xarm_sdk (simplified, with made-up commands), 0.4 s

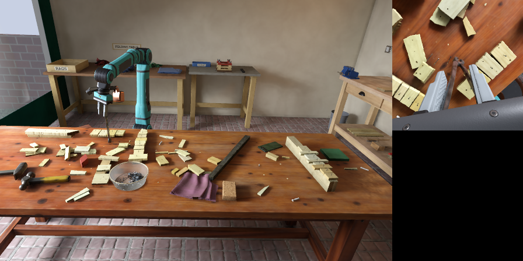R 514 -133 980, 7 -14 -99, -55 -83 8, 36. Base. Camera 1882 379 1543, -90 3 -44, 2 100 4
arm.set_servo_cartesian([513.7, -132.9, 979.9, 175.2, -7.8, -33.0])
arm.set_gripper_position(275)
base.move(0.0, 0.0, 0.0)

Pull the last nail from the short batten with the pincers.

arm.set_servo_cartesian([509.6, -129.4, 980.8, 174.8, -8.1, -52.4])
